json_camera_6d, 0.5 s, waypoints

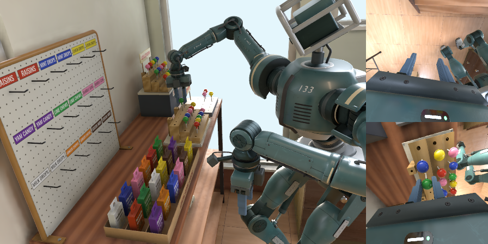R -7 -104 1431, 14 91 38, 96 -3 -28, 25. L 169 218 803, 9 89 44, 42 -43 80, 53. Base. Camera 686, -9 -89 -44
{"right": {"position": [-0.007, -0.104, 1.431], "rotation": [0.241, -0.404, 0.882, 0.961, -0.029, -0.276], "gripper": 0.025}, "left": {"position": [0.169, 0.218, 0.803], "rotation": [-0.902, -0.114, 0.417, 0.423, -0.433, 0.796], "gripper": 0.053}, "base": [0.000, 0.000, 0.000]}

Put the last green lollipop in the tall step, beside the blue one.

{"right": {"position": [-0.005, -0.095, 1.437], "rotation": [0.241, -0.398, 0.885, 0.962, -0.023, -0.272], "gripper": 0.021}, "left": {"position": [0.169, 0.218, 0.803], "rotation": [-0.902, -0.114, 0.417, 0.423, -0.433, 0.796], "gripper": 0.053}, "base": [0.000, 0.000, 0.000]}
